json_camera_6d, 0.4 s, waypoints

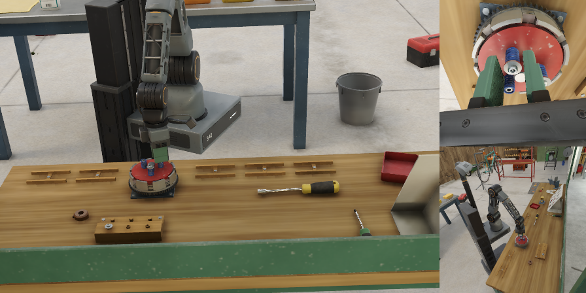R -173 25 1682, 5 88 48, 29 45 -85, 26. Base. Camera 1740, -4 -87 -49
{"arm": {"position": [-0.173, 0.025, 1.682], "rotation": [0.957, -0.179, 0.229, 0.286, 0.448, -0.847], "gripper": 0.026}, "base": [0.000, 0.000, 0.000]}

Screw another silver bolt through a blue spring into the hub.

{"arm": {"position": [-0.173, 0.024, 1.682], "rotation": [0.374, -0.469, 0.800, 0.926, 0.140, -0.351], "gripper": 0.026}, "base": [0.000, 0.000, 0.000]}
